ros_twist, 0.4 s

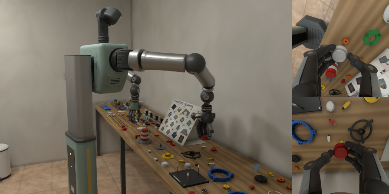R 481 -422 158, -1 0 -100, 26 97 0, 37, tips 0 -27 145, 23 20 146, 0 28 147, -23 19 146. L 406 206 134, 0 -1 -100, 98 19 0, 39, tips 0 26 145, 23 -21 146, 0 -31 147, -23 -20 145. Base. Camera -599 -1323 602, 58 80 -15, 81 -59 -1

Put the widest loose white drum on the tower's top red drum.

right_twist: {linear: {x: 0.001, y: -0.002, z: -0.001}, angular: {x: 0.00, y: 0.00, z: 0.00}}
right_gripper: {position: 0.022}
right_thumb: {thumb_x: 0.000, thumb_y: 0.000, thumb_z: 0.000}
right_index: {index_x: 0.000, index_y: 0.000, index_z: 0.000}
right_middle: {middle_x: 0.000, middle_y: -0.002, middle_z: -0.002}
right_ring: {ring_x: 0.000, ring_y: -0.003, ring_z: 0.000}
left_twist: {linear: {x: -0.009, y: -0.219, z: 0.042}, angular: {x: 0.01, y: 0.00, z: 0.00}}
left_gripper: {position: 0.024}
left_thumb: {thumb_x: 0.000, thumb_y: 0.006, thumb_z: 0.003}
left_index: {index_x: 0.000, index_y: 0.000, index_z: 0.000}
left_middle: {middle_x: 0.000, middle_y: -0.009, middle_z: 0.003}
left_ring: {ring_x: 0.000, ring_y: -0.004, ring_z: 0.002}
cmd_vel: {linear: {x: 0.000, y: 0.000}, angular: {z: 0.000}}
